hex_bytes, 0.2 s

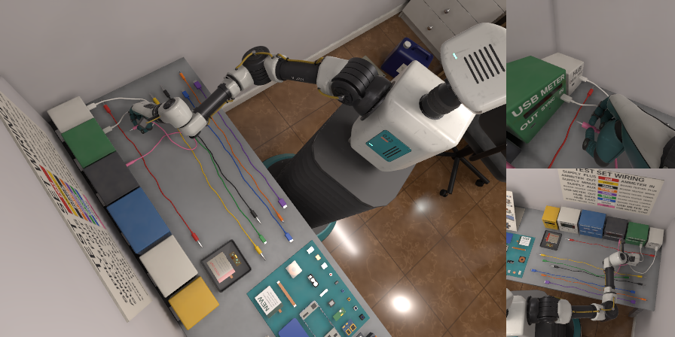R -209 1068 466, -31 91 -28, -67 0 75, 0, tips 17 36 106, 19 55 108, 7 45 63, -10 42 56, -22 42 51. Base. Camera 1118, 18 94 30, 98 -18 0

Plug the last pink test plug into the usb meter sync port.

8DA83A8BD6C881284DFFF800800800800800800800800800800800800800800800800800800
